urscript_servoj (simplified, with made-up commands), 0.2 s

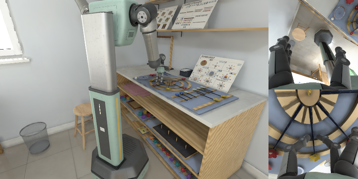R joints 19 3 -28 74 63 -104 125, 505 -174 835, -12 -2 -99, -95 -29 12, 17, tips 0 -18 145, 23 100 131, 0 17 147, -23 100 131. L joints 161 52 -139 121 -84 39 -127, 410 331 1314, 0 0 -100, 0 -100 0, 126, tips 0 76 145, 23 -74 147, 0 -74 147, -23 -74 147. Torso joints 888. Base. Camera -786 -691 1308, 78 50 -38, 54 -84 -2
right: servoj([0.3397, 0.0496, -0.4816, 1.2878, 1.1023, -1.8229, 2.1771])
right: rq_move(221)
right: set_thumb([0.000, -0.018, 0.145])
right: set_index([0.023, 0.100, 0.131])
right: set_middle([0.000, 0.017, 0.147])
right: set_ring([-0.023, 0.100, 0.131])
left: servoj([2.8177, 0.9096, -2.4207, 2.1160, -1.4624, 0.6803, -2.2113])
left: rq_move(0)
left: set_thumb([0.000, 0.076, 0.145])
left: set_index([0.023, -0.074, 0.147])
left: set_middle([0.000, -0.074, 0.147])
left: set_ring([-0.023, -0.074, 0.147])
set_torso([0.888])
set_base([0.000, 0.000, 0.0000])

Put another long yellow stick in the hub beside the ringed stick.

right: servoj([0.3491, 0.0917, -0.5267, 1.3335, 1.1057, -1.8827, 2.1978])
right: set_index([0.023, 0.102, 0.129])
right: set_middle([0.000, 0.016, 0.147])
right: set_ring([-0.023, 0.102, 0.129])
set_base([0.000, 0.000, 0.0002])
